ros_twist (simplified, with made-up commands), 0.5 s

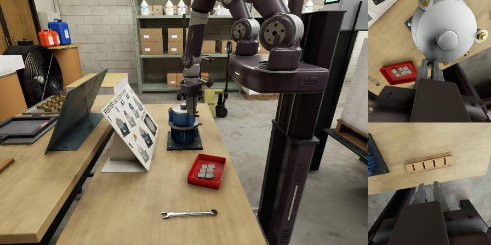R 272 -405 230, 1 0 -100, 1 -100 0, 20. L 316 -41 189, -1 1 -100, -69 -73 0, 12. Base. Camera 374 893 534, -2 -92 -40, -100 3 -1

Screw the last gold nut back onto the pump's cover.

right_twist: {linear: {x: 0.000, y: 0.000, z: 0.000}, angular: {x: 0.00, y: 0.00, z: 0.00}}
right_gripper: {position: 0.020}
left_twist: {linear: {x: 0.001, y: 0.001, z: -0.001}, angular: {x: -0.01, y: 0.01, z: -2.01}}
left_gripper: {position: 0.000}
cmd_vel: {linear: {x: 0.000, y: 0.000}, angular: {z: 0.000}}
